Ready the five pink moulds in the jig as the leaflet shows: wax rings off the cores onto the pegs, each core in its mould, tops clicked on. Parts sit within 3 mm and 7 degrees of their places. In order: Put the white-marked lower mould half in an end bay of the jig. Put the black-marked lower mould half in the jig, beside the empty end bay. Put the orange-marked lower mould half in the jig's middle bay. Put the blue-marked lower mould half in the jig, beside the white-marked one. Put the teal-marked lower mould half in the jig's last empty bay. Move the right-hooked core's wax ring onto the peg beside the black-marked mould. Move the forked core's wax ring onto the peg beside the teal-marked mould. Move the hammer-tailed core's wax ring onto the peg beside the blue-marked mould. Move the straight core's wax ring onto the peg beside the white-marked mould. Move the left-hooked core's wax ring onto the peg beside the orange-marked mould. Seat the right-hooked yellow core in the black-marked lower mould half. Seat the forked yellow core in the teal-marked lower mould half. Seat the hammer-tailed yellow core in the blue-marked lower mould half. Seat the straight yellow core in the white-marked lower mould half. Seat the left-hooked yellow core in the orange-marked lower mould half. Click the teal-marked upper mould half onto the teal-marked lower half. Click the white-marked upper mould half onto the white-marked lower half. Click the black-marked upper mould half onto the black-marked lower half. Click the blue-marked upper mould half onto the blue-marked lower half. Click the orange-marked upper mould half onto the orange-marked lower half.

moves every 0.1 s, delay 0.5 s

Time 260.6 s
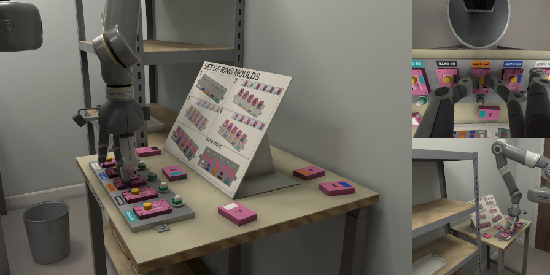C516 R450583457499600503457497590011t500482675i530608670m500516678r470602674e451423495

Rt500495500m500504499
Rt500495501i500503498r500505497
Rt500495501m500502500
Rt500495501r500504498
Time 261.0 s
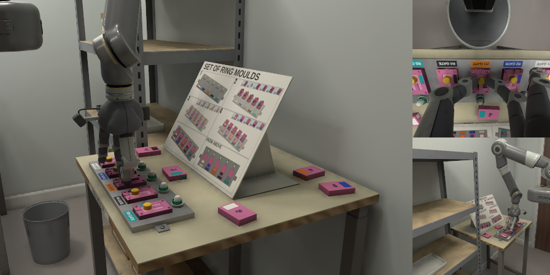C516 R450583457499600503457497590014t500481675i530608670m500518678r470602674e451423495

R500500499
R500499499i500502498r500502499
R500498500t500500501i500507495r500510493
R500497500t500501500i500506496r500513490
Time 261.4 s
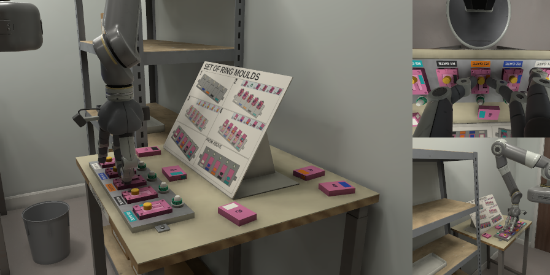C516 R450583458499600503457497590020t500478675i530609669m500522678r470604673e451423495

Ri500507495r500511491
Ri500510492r500509492
Ri500507494r500509492
Ri500506495r500508493
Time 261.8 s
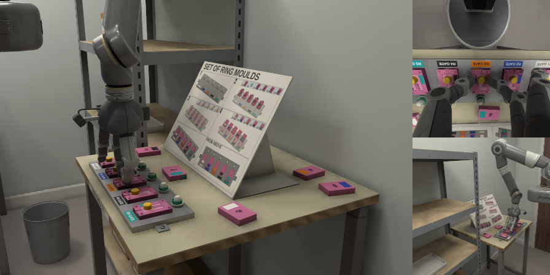C516 R450582457499600503457497590025t500474676i530610669m500522678r470608670e451423495

R500499500i500505496r500507494
R500493500r500503497
R500487500r500505496
R500484500r500504496
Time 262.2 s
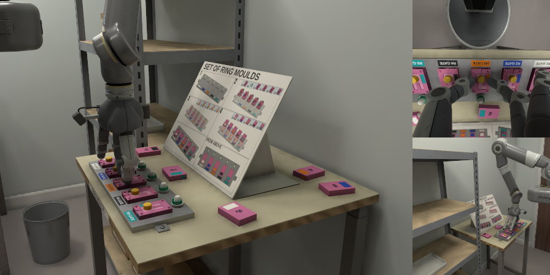C516 R450582457499600503457496590024t500475676i530619662m500522678r470617664e451422495

R500486500
R500492500
Rr500505496
hold
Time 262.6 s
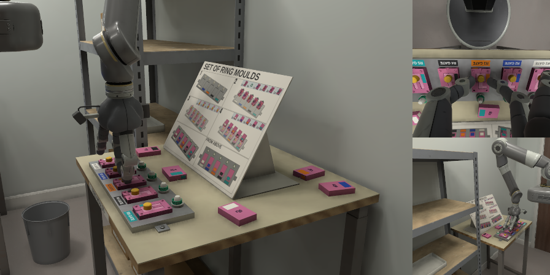C516 R450580457499600503457497590024t500475676i530624658m500522678r470621661e450418493

Rr500503497
Rm500501500
Rt500490504i500495504m500510503r500495504
Rt500468507i500485512m500530506r500484512
